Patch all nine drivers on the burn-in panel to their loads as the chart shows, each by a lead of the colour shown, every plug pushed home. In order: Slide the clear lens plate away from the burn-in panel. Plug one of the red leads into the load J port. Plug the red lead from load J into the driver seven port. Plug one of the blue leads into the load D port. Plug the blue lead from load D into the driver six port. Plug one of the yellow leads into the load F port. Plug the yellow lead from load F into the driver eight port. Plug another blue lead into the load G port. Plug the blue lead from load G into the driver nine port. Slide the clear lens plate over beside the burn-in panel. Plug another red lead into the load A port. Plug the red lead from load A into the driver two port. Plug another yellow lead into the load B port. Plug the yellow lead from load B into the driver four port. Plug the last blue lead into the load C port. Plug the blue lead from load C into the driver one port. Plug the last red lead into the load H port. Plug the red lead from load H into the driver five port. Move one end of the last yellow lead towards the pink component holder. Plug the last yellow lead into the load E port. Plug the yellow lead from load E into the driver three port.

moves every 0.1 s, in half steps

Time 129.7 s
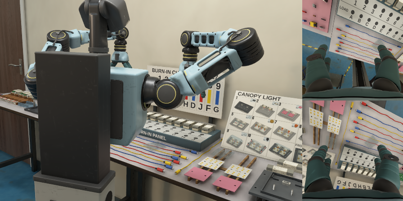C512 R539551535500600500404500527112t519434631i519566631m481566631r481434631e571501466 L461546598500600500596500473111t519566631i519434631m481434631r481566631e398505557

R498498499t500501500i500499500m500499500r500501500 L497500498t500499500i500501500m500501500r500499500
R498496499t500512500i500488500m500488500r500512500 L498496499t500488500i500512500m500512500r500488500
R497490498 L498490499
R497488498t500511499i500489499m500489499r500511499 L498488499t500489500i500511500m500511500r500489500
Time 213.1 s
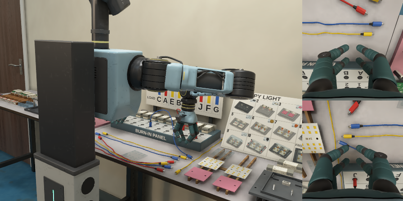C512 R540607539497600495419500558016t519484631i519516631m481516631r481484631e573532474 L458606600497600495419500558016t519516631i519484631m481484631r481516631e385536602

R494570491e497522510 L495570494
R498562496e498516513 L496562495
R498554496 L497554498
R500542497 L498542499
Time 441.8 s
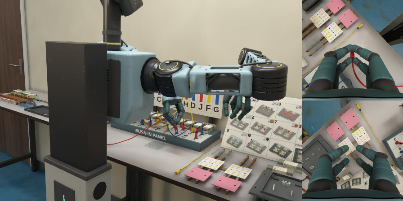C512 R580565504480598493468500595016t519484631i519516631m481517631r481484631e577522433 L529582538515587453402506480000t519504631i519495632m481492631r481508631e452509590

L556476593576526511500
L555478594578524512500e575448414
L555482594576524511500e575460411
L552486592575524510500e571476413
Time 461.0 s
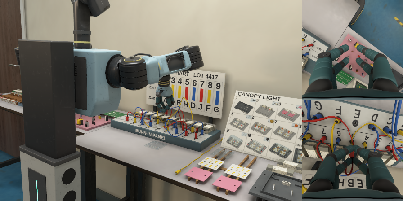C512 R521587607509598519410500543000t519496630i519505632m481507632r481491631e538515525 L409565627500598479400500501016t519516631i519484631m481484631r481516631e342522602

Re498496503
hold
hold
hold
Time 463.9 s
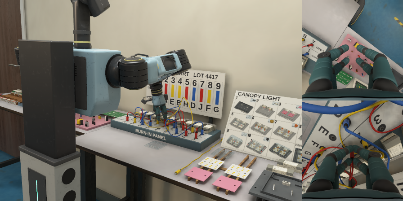C512 R517601611521597509479495598000t519496630i519505632m481507631r481491631e527520537 L408565627500598479400500501016t519516631i519484631m481484631r481516631e342522602

R532504484
R540500479
R542500479
R537498480
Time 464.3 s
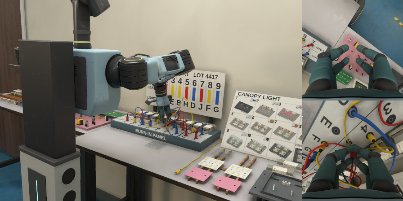C512 R523601608521597510479495598000t519496630i519505632m481507631r481491631e531520534 L408565627500598479400500501016t519516631i519484631m481484631r481516631e342522602

R525498486
R504498495
R485498504
R470498510e478498521
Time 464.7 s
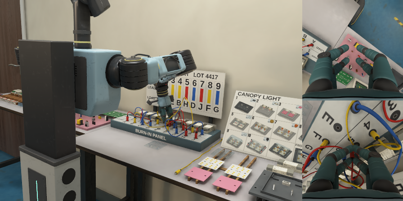C512 R524601608521597510479495598000t519496630i519505632m481507631r481491631e532520533 L408565627500598479400500501016t519516631i519484631m481484631r481516631e342522602

R462496515
R461494516
R462490515
R471490509
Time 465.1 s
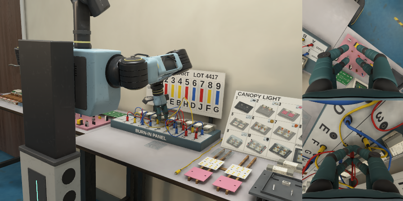C512 R518600611521597509479495598000t519496630i519505632m481507631r481491631e528520536 L408565627500598479400500501016t519516631i519484631m481484631r481516631e342522602

R482490504
R490492500
hold
hold
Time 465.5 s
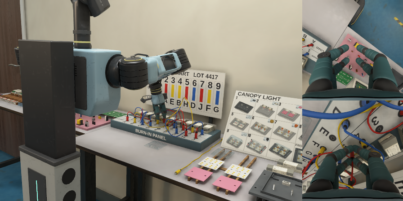C512 R516599611521597509479495598000t519496630i519505632m481507631r481491631e527519537 L408565627500598479400500501016t519516631i519484631m481484631r481516631e342522602

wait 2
R497500493
R492502487
R486504478498500499500
R484506471
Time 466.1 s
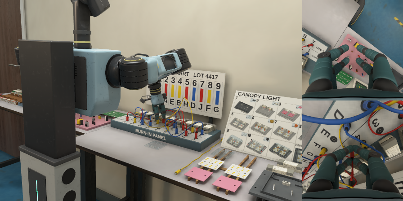C512 R515600610522597509479495598000t519496630i519505632m481507631r481491631e527519537 L408565627500598479400500501016t519516631i519484631m481484631r481516631e342522602

R490508470
R498510472
R512508474
R523504472
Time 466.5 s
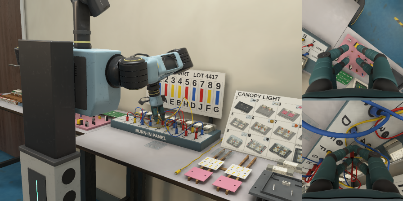C512 R514601606522597509479496598000t519496630i519505632m481507631r481491631e529518535 L408565627500598479400500501016t519516631i519484631m481484631r481516631e342522602

R531502471
R537500470e524494478
R536500471e520490480
R532500476
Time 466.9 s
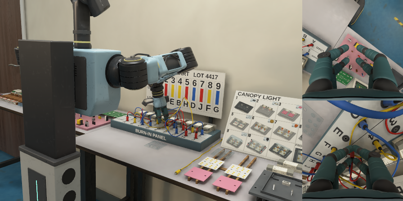C512 R518601602522597509479496598000t519496630i519505632m481507631r481491631e534517531 L408565627500598479400500501016t519516631i519484631m481484631r481516631e342522602

R517500487
R504500498
R489498509
R480498518
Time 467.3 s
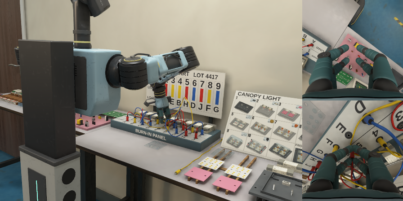C512 R521601601522597509479496598000t519496630i519505632m481507631r481491631e534517531 L408565627500598479400500501016t519516631i519484631m481484631r481516631e342522602

R474496523
R475492524
R485482524500500500500
R501472523
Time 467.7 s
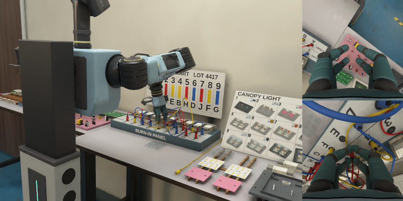C512 R517600605522597508479497598000t519496630i519505632m481507631r481491631e531518534 L408565627500598479400500501016t519516631i519484631m481484631r481516631e342522602

R518464526
R530464527
R534470525
R530478520
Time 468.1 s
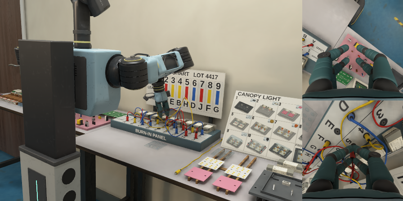C512 R520595610522597508479497598000t519496630i519505632m481507631r481491631e530517535 L408565627500598479400500501016t519516631i519484631m481484631r481516631e342522602

R519486511
R510492503
hold
R502498497
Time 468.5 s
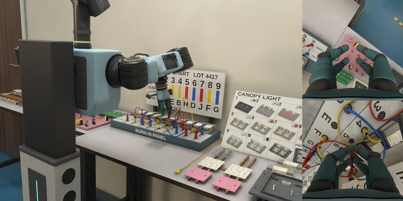C512 R523594611522597508479496598000t519496630i519505632m481507631r481491631e529517535 L408565627500598479400500501016t519516631i519484631m481484631r481516631e342522602

hold
hold
hold
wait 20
R494504495
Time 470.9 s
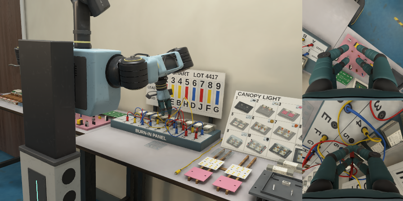C512 R523594611522597508479496598000t519496630i519505632m481507631r481491631e529517535 L408565627500598479400500501016t519516631i519484631m481484631r481516631e342522602

R485512494501500498500
R476520492
R474528491
R480530493501500498500e489506509
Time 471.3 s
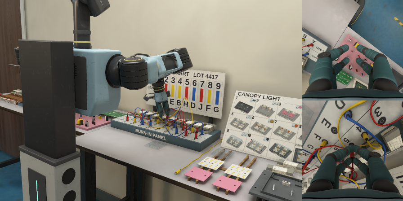C512 R520597611523597509479496598000t519496630i519505632m481507631r481491631e529518536 L408565627500598479400500501016t519516631i519484631m481484631r481516631e342522602

R489530495e490510510
R496522495
R501516496
R501512496
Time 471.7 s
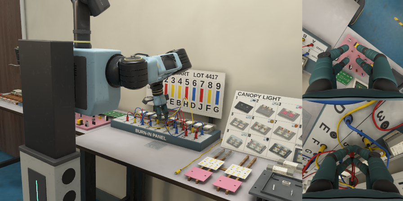C512 R519601610523597509479496598000t519496630i519505632m481507631r481491631e528519537 L408565627500598479400500501016t519516631i519484631m481484631r481516631e342522602

R501508498
R501510498
R500512497
R500512497
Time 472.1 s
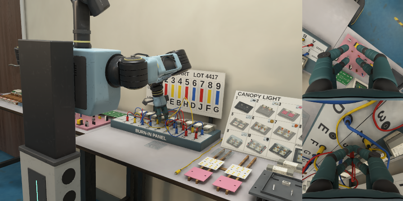C512 R519602610523597509479496598000t519496630i519505632m481507631r481491631e528520537 L408565627500598479400500501016t519516631i519484631m481484631r481516631e342522602

R501512496
R502512497
Rr500535475
hold
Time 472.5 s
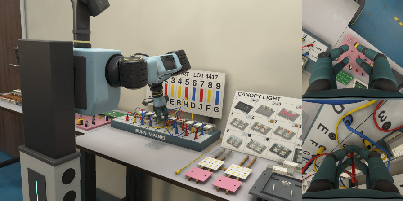C512 R519603610524597509479496598000t519496630i519505632m481507631r481491631e527521537 L408565627500598479400500501016t519516631i519484631m481484631r481516631e342522602

hold
R500512497
R500516497
R501520496
R501524496
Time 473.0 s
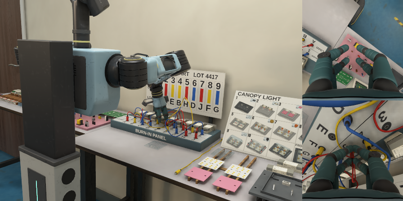C512 R519603610524597510479496598000t519496630i519505632m481507631r481491631e527521538 L408565627500598479400500501016t519516631i519484631m481484631r481516631e342522602

hold
hold
R504512498
R505504496
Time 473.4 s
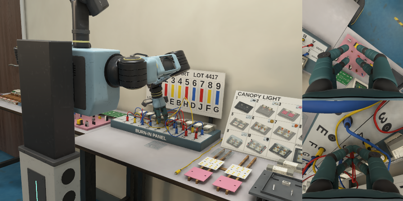C512 R518603610524596510479496598000t519496630i519505632m481507631r481492631e527522538 L408565627500598479400500501016t519516631i519484631m481484631r481516631e342522602

hold
R505504496
R502504497
hold
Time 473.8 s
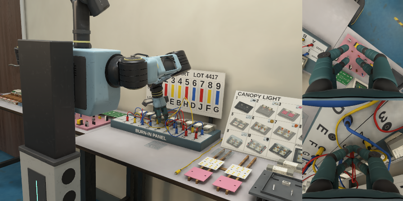C512 R519603610524597509479496598000t519496630i519505632m481507631r481492631e527521537 L408565627500598479400500501016t519516631i519484631m481484631r481516631e342522602

hold
R502502497
R502500497
R502494497
R502488497
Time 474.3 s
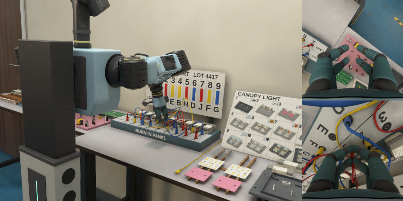C512 R519603610524597509479496598000t519496630i519505632m481507631r481492631e528521537 L408565627500598479400500501016t519516631i519484631m481484631r481516631e342522602

R502484497
R504476495502500501500
R510468497503500500500
R517462497506500499500
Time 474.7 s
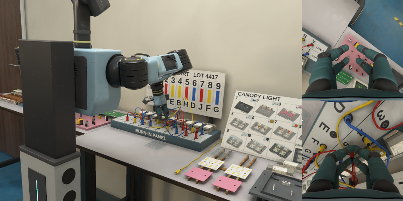C512 R519600610523597510479495598000t519496630i519505632m481507631r481492631e529519536 L408565627500598479400500501016t519516631i519484631m481484631r481516631e342522602

R524466500
R526472502
R519482501
hold
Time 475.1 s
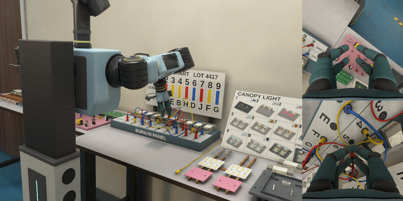C512 R523596611523597511479494598000t519496630i519505632m481507631r481492631e530518534 L408565627500598479400500501016t519516631i519484631m481484631r481516631e342522602

hold
hold
hold
hold
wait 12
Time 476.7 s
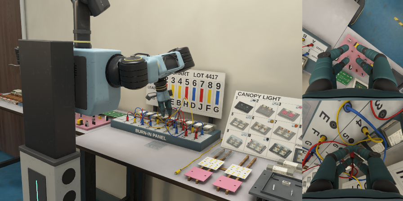C512 R523595611523597511479494598000t519496630i519505632m481507631r481492631e530517534 L408565627500598479400500501016t519516631i519484631m481484631r481516631e342522602

hold
hold
hold
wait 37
R494496495
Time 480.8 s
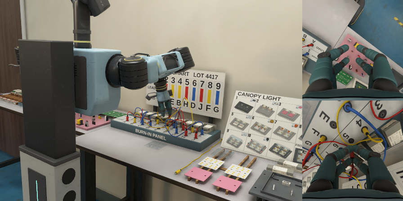C512 R523595611523597511479494598000t519496630i519505632m481507631r481492631e530517534 L408565627500598479400500501016t519516631i519484631m481484631r481516631e342522602

R483492493499500502500e492490504
R468484489
R455478487498500503500
R446474483
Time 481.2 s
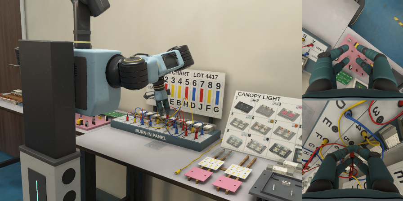C512 R519593610523597511479494598000t519496630i519505632m481507631r481492631e529515535 L408565627500598479400500501016t519516631i519484631m481484631r481516631e342522602

R446474483498500503500
R456486485
R473504490
R498528496499500502500
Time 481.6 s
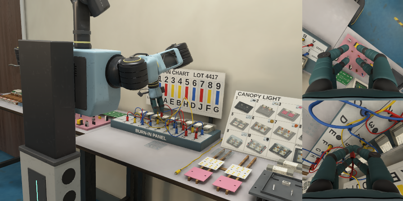C512 R512590608522597510479495598000t519496630i519505632m481507631r481492631e528513535 L408565627500598479400500501016t519516631i519484631m481484631r481516631e342522602

R519544504
R531548505
R535540506
R531530505
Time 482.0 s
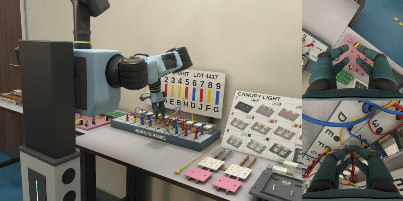C512 R515597609521597509479495598000t519496630i519505632m481507631r481492631e529518536 L408565627500598479400500501016t519516631i519484631m481484631r481516631e342522602

R525522503
R519516501
R512510501
R506508499
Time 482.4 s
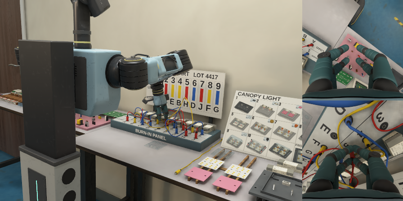C512 R519601610521597509479495598000t519496630i519505632m481507631r481492631e529520536 L408565627500598479400500501016t519516631i519484631m481484631r481516631e342522602

R501508498
R500510497
R501512496
R502512497e495502504
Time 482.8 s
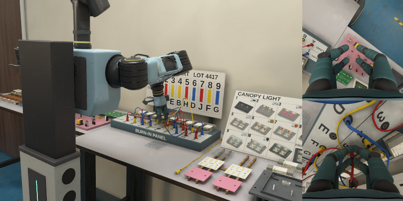C512 R519602610521597510479495598000t519496630i519505632m481507631r481492631e529521536 L408565627500598479400500501016t519516631i519484631m481484631r481516631e342522602

R502512497
hold
hold
hold
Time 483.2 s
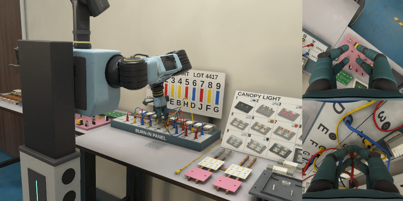C512 R519602610522597510479495598000t519496630i519505632m481507631r481492631e528521537 L408565627500598479400500501016t519516631i519484631m481484631r481516631e342522602

R501512496
R501516496
R501520496
R500522497
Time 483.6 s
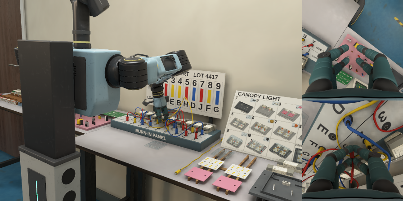C512 R519603610522597510479495598000t519496630i519505632m481507631r481492631e528521537 L408565627500598479400500501016t519516631i519484631m481484631r481516631e342522602

R501522496
R502516497
R502506497
R502500497
R502498497
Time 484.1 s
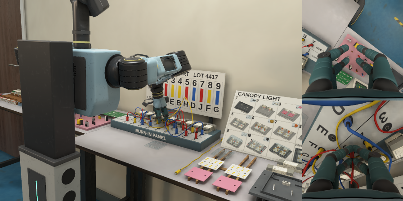C512 R519604610522597510479495598000t519496630i519505632m481507631r481492631e528522537 L408565627500598479400500501016t519516631i519484631m481484631r481516631e342522602

hold
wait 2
Rt500521487i500466475m500467477r500532479
Rt500508494i500482488m500482489r500518490
Rt500494499i500503497m500501498r500500498
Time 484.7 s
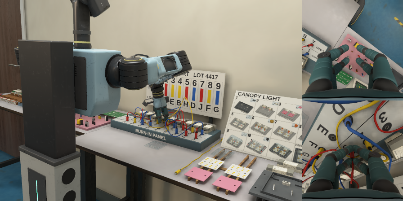C512 R519604610521597510479495598000t519495630i519505632m481507631r481491631e528521537 L408565627500598479400500501016t519516631i519484631m481484631r481516631e342522602

Rt500489501i500511500m500509500r500493501
Rm500509500r500492501
Ri500508501m500508500r500492501
Rt500497500m500503500r500497500
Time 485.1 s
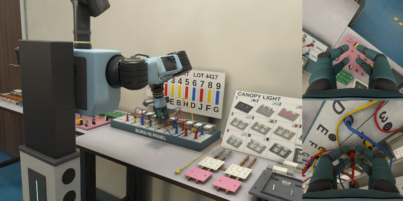C512 R519604610521597509479495598013t519485631i519515631m481516631r481484631e528521537 L408565627500598479400500501016t519516631i519484631m481484631r481516631e342522602

hold
R500488497m500499500
R500470497
R501440498
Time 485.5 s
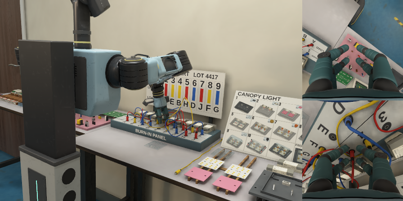C512 R519603610521597509479495598016t519484631i519516631m481517631r481483631e529521536 L408565627500598479400500501016t519516631i519484631m481484631r481516631e342522602

R500406497
R501384491e509442481
R501376481499498502500e512436474
R503396455495492506500t500497500i500503500m500503500r500498500e526442457
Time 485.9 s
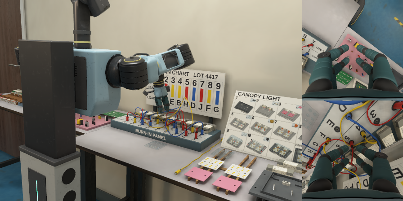C512 R519587609521597510479495598016t519484631i519516631m481516631r481483631e530513533 L408565627500598479400500501016t519516631i519484631m481484631r481516631e342522602

R507428419493486510500e547454435
R510466381488480513500r500498500
R512492351485474517500
R514508335483472520500
